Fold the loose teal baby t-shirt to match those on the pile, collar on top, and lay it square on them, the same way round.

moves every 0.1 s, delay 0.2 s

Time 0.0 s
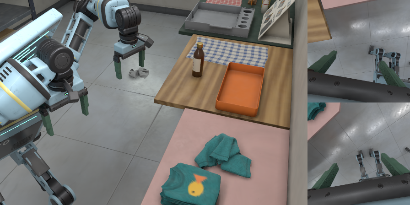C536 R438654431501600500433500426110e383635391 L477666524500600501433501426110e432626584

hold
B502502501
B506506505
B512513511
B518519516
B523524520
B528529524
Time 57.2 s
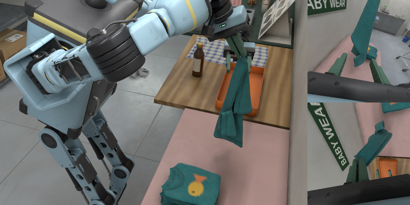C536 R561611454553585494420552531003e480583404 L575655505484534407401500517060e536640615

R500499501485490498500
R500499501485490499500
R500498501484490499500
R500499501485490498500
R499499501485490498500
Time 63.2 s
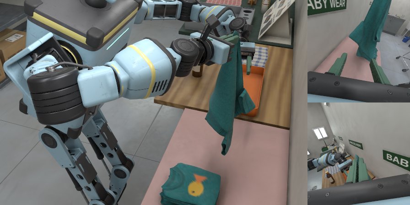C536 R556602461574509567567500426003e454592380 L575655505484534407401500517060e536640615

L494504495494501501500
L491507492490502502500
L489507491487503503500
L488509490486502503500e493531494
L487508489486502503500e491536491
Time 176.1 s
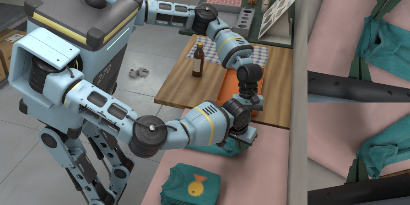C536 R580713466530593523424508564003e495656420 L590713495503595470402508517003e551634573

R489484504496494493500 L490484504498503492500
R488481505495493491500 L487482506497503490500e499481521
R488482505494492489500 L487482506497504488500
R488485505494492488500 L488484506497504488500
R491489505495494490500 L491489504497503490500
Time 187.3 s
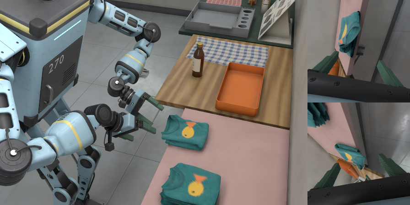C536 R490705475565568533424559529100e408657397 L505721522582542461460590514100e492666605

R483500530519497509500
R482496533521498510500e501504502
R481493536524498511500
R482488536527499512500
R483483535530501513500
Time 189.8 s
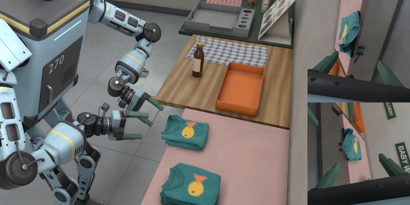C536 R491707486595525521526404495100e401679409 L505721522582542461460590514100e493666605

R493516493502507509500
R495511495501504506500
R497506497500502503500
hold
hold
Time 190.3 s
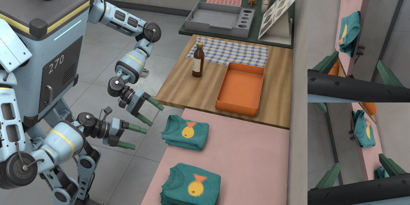C536 R487717481591541508542411485100e400681411 L505721522582542461460590514100e493666605

R504501504500501500500 L503500499
R509502509499502499500 L507499497
R514504512498503499500 L511498495
R518506513498504499500 L513498493
R520506513497504499500 L515499492
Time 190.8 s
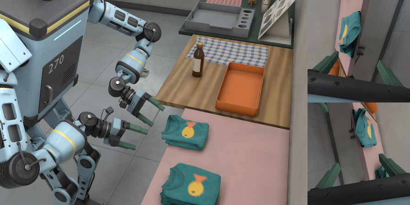C536 R488718483591542506542411485100e402683413 L506721522582542461460591514100e493666605

R520506512497504499500e520507520 L516499492
R521505509 L516500493e505494494
R523506507 L517500493
R524506505 L516501492
R523506503 L517503493
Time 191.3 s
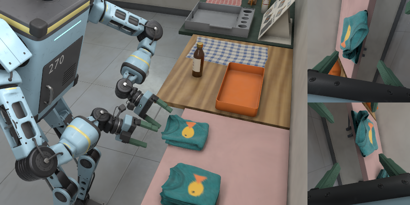C536 R499722489592540498540409486100e412687424 L515720518582542461460591514100e495663603

R522507499 L516506494
R521508496 L513509495
R517508496 L509511496
R512506497 L506510498
R506503498 L503507499
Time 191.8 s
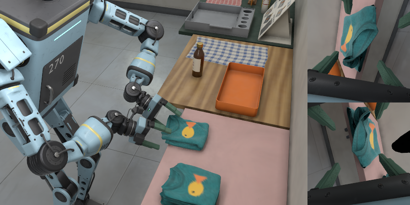C536 R512726490592540498540409486100e418687430 L523723514582542461460591514100e496663600

L501502500
hold
hold
R500503500 L500502501e501498497
R500505500 L500505501
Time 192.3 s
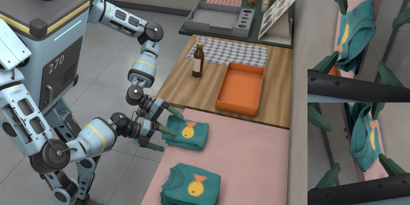C536 R515727489592540498540409486100e419687431 L525726513582542461460590514100e495664599

R499506501 L501507501
R499507500 L501509503
R500507500 L501509505
R500506500 L502509506
R500506499 L502508505
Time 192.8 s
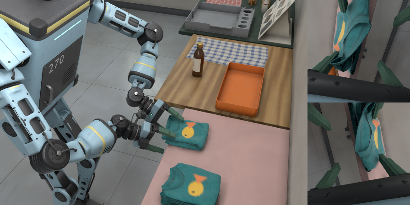C536 R515730489591540498540409486100e419688431 L525729514582542461460591514100e495664599

R500507499 L502509505
R500507499 L501510504
R499508499 L501510503
R499508499e501500501 L500508502
R500506500 L500508503
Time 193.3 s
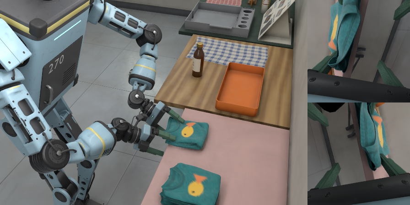C536 R515734488592540498540409486100e418689433 L526734517582542461460591514101e494666600

R501504500
L500507503
hold
hold
hold
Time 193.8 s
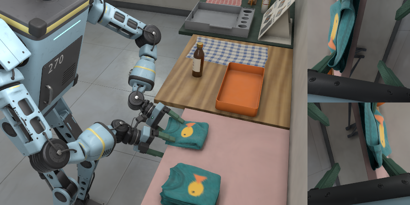C536 R515735488592539498539409486101e418689433 L527734517583540460462592514102e493668600

hold
hold
L500507503
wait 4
L500506503
R499502500 L499504503
L499503502
R499502500 L499503502
R497502500 L497503503
R496502501 L496503503
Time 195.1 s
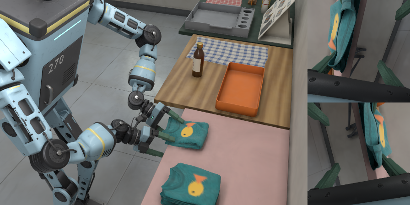C536 R515735488592539498539409486101e418689433 L526734517582540460462591514101e493667600

R495502501 L495503503
R494502501 L494503503
R494503501 L494503503
R495503501 L495503503e501499499
hold
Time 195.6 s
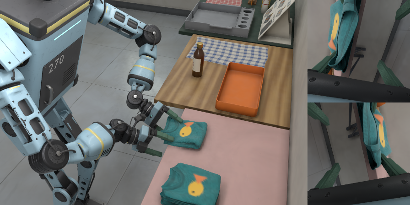C536 R513735489592540498539409486100e417689433 L525734518582541461461591514101e493668601

hold
R499502500
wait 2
R500496500 L499497501
R500491500 L498492501
R500493499 L499493501
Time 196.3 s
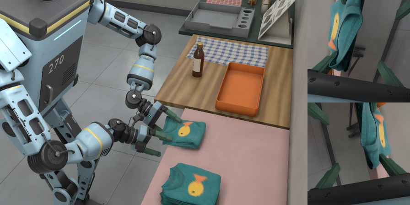C536 R512735489592540498539409486100e417690433 L524734518582541461461591514101e493667600

hold
hold
hold
hold
R502496500499500497460 L502496499499500497460
R504491499498500494460 L504491498498500494460
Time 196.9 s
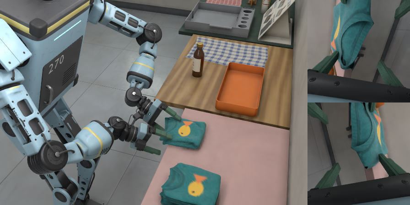C536 R512732489592540498540409486100e417689432 L523732518582542461460591514100e494666602

R504489498498500493460 L505490498497500493460
R504489498498500493460 L505491498497500493463
R505490498497500493471 L504491497498500493500
R504491498497500493500 L504491498498500493500
R502494499 L503494499
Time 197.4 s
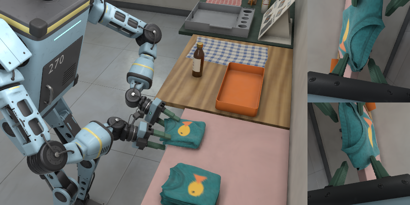C536 R514727488595530497529405489050e416689432 L525727517586531460470595511043e493667601

hold
hold
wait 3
R501501500 L501501500
Le501499497
hold
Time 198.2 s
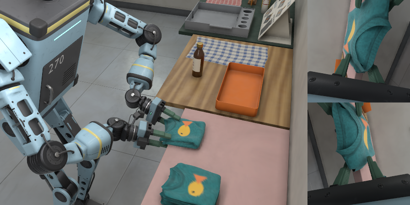C536 R515725488597525497525404491042e416690432 L526725517587526459475596509042e493667601

hold
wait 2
R499499500 L499499500
R499497500 L499497501
R498495500 L499494501
R497493501e502497497 L497493501
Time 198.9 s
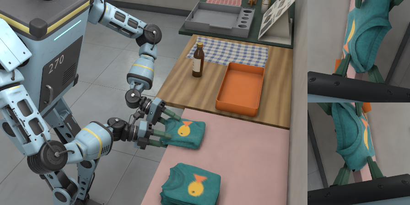C536 R515725488597525497525404491042e416689432 L526725517587526459475596509042e493667600

R496493501 L496494501
R496494501 L496494501
R497494501 L497493501
R498493501 L498493501
R501494500 L501495500
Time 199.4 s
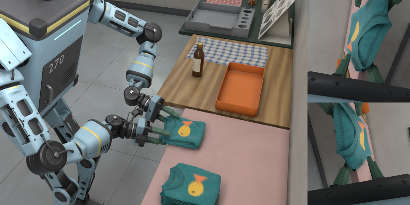C536 R513722488597525497525404491042e416688430 L525721517587527459475596509042e494665602

R504497498 L503496499
R505498498 L505498498
R505499498 L505499498
L503500499
hold
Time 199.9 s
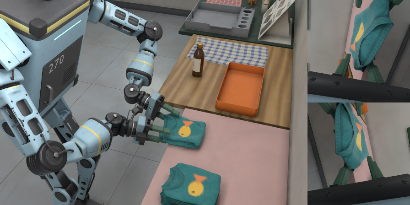C536 R514719488597525497525404491042e417688430 L526719517587526459475596509042e494664603

L500500500
hold
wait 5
R500500500500500500460 L500500500500500499460
R500500500500500500460 L500500500500500499460
R500500500500500500461 L500500500500500500464
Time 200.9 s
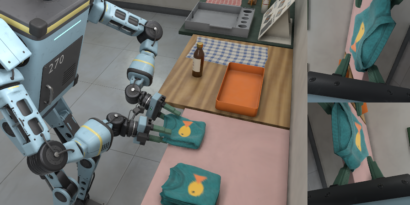C536 R515719488597525497525404491042e417688430 L526719517587526459475596509042e495664603

hold
hold
hold
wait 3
R503494499501500501500 L502494499500500502500e504493499
R505487498501500504500 L505487498501500504500
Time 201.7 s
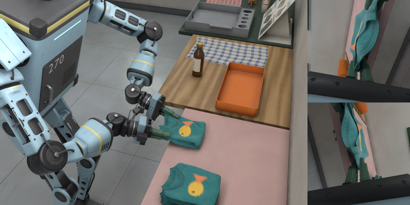C536 R515719488597525497525403491006e417688430 L526719517588526459476597509007e494664603

R509478497502500506500 L509479497502500506500
R511474497503500508500 L511474496503500507500
R513471495503500509500e519480490 L513471495503500508500
R513472495502500509500e519478490 L514472494503500508500
R514472493502500508500e518478491 L514472493503500508500
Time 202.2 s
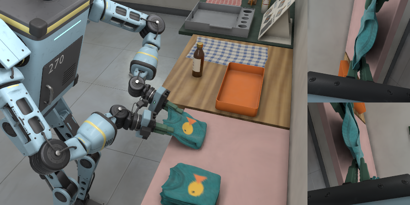C536 R519710487594533497532406488006e421683427 L530710516585534460468594512007e498657604

R514473492503500508500e516478491 L514472492503500508500
R514474490503500508500e515477492 L514473490503500508500
R515474489503500508500 L515475489503500508500
R516476488502500507500 L516476488503500506500
R516477486502500505500 L516477486502501505500
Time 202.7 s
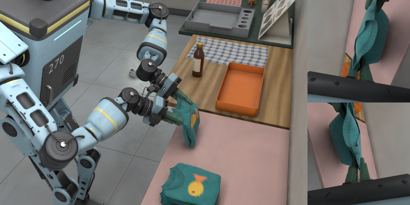C536 R526695483588547499546413483006e431671422 L537695512579549462454587516007e503643604

R515478484502501505500 L516477484502501505500
R515479482502501505500 L516478482502501504500e505480484
R515480480502501504500 L515480480502501504500e505481481
R514482479501501504500 L515482478501501504500e504485480
R514484478501501504500 L515484477501501503500
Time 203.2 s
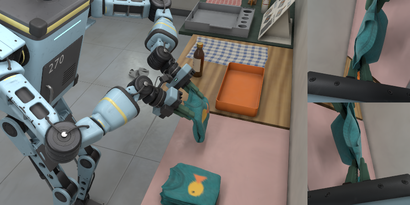C536 R535683475583556500555419480006e436660419 L546682503573558464446581521007e506632598

R514485477501501503500 L515485477501501502500
R512487476501501502500 L514487476501501502500
R511488475501501501500 L513488474501501502500
R509492478500501501500 L510491478
R507495484500501501500 L507495484500501501500
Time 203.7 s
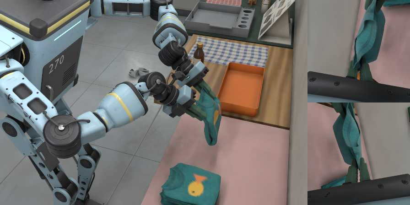C536 R542674462580560500559423477006e438652416 L554674491569563464442578523007e507626586

R503498492 L503498492
R501499498
hold
hold
hold
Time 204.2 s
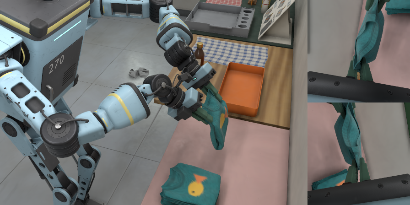C536 R545671455579561499559423476006e438650414 L558671483567564463441577524007e507625578

hold
hold
hold
hold
hold
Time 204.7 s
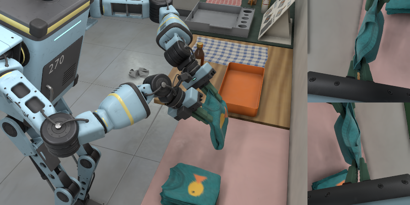C536 R545671455579561499559423476006e438650414 L558671484567564463441577524007e507625579

hold
hold
B500497500
B500492500
L500500499 B500487500
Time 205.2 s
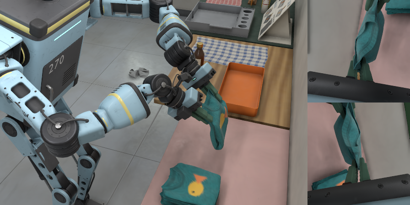C536 R545671455579561499559423476006e438650414 L558671484567564463441577524007e507625579

B500481500
B500476500
B500472500
B500469500
B500467500
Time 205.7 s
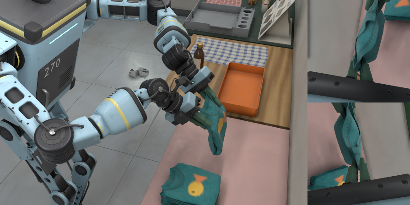C536 R542671448579561499559423476006e435650406 L555671476567564463441577524007e504625571

B500466500
B500465500
B500464501
B500465501
B500467500
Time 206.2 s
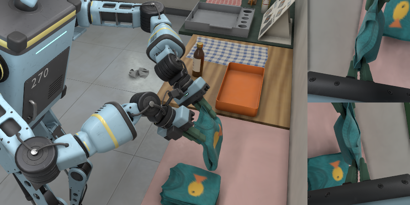C536 R536671430579561499559423476006e429650389 L549671459567564463441577524007e497625554

B500470500
B500474500
B500478500
B500482500
B500487500
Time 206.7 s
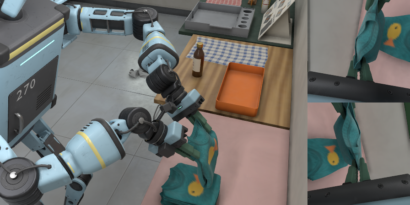C536 R530671414579561499559423476006e423650373 L542671442568564463441577524007e491625538

B500493500
hold
hold
hold
hold
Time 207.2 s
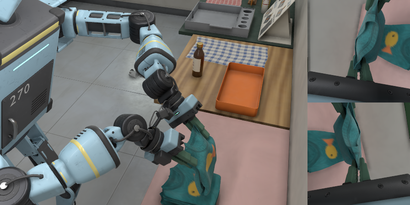C536 R528671408579561499559423476006e421650367 L540671437568564463441577524007e489625532

hold
R504502498500500499500 L504501498500500499500
R509504496499500498500 L509503496499500498500
R513508494499500497500 L512508494499500497500
R515510493498500496500 L513511493498500496500
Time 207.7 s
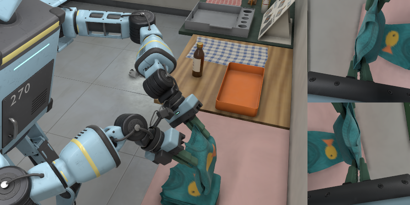C536 R529672408580561499559423476006e421650368 L541671437568563463441577524007e489625532

R512515495498500495500 L511514494498501495500
R507517497498500494500 L508517497498501494500
R503518499498500494500 L503518499497500494500
R498516501498500494500 L498517501497500494500
R490514503498500495500 L490514504498500495500
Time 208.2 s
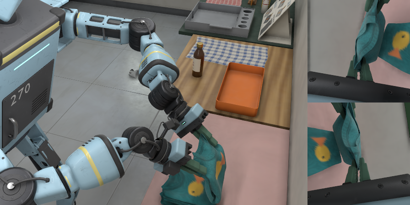C536 R535678405584554497552417479006e421654370 L547678434573556461448582522007e489631528

R484512505498500495500 L484512506498500495500e499510509
R483511506498500495500 L482511506498500495500e499510509
R484513506498500495500 L483513506498500495500e498513508
R485515505498500495500 L485515506498500495500e498515506
R487513505498500495500 L487513505498500495500
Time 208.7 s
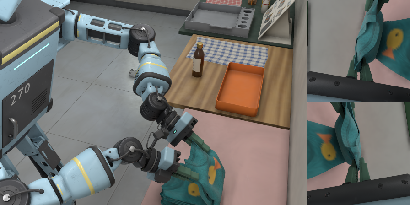C536 R529686407589545496544412482006e415663370 L542685436578547459457588518007e488639532

R489512504498500496500 L489512504498500497500
R493508503499500497500 L493509502499500497500
R496505502 L497505501
hold
hold
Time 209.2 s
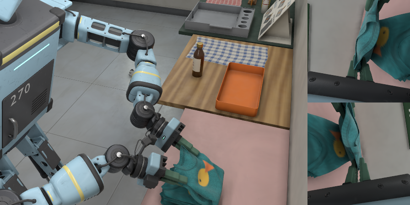C536 R523693410592538494537408485006e409671370 L535692438581539457463592515007e487646535

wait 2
R498503500499500499500 L498502501499500499500
R496506501499500498500 L495506502
R493510502499500497500 L493510503499500498500
R492511503499501497500 L492512503499500497500
R492514503499501497500 L491514502499500497500
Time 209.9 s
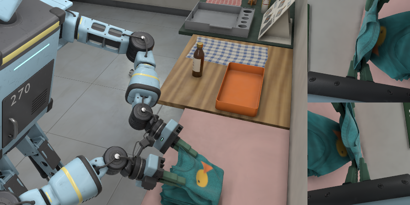C536 R522694410593537494536408486006e407672370 L534694439582538457464592514007e486647535

R493514503499500497500 L492514502499500496500
R493515502498500496500 L493515502498500496500
R494515502498500496500 L494514502498500496500e496510498
R495512502499500497500 L496512502499500497500
R497508502 L497509501499500498500
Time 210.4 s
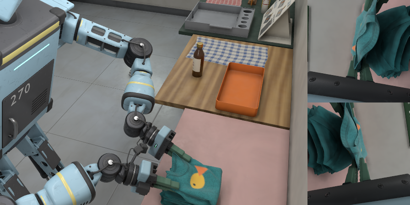C536 R517702412595531493530405488006e402679373 L530701440584532456470595512007e484654535

R499505501500500499500
hold
hold
hold
hold
